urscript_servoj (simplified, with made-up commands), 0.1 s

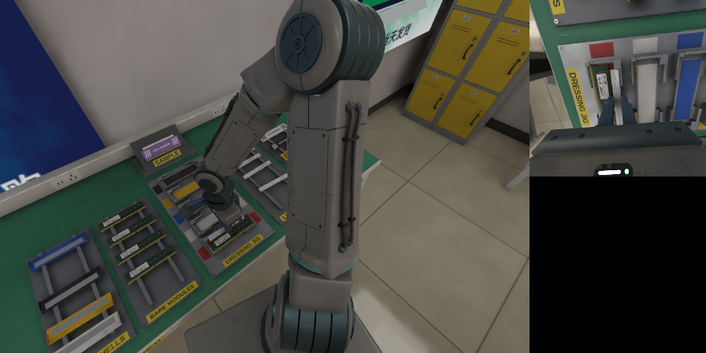R joints 34 26 48 140 -43 29 -54, 378 47 29, 0 0 -100, 97 23 0, 13. Torso joints 520. Base. Camera -7 116 674, 59 -29 -76, -44 -90 0
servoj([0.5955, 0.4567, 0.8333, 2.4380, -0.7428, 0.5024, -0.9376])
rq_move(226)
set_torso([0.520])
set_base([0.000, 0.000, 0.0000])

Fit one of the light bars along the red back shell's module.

servoj([0.5937, 0.4574, 0.8310, 2.4365, -0.7446, 0.5019, -0.9347])
rq_move(239)
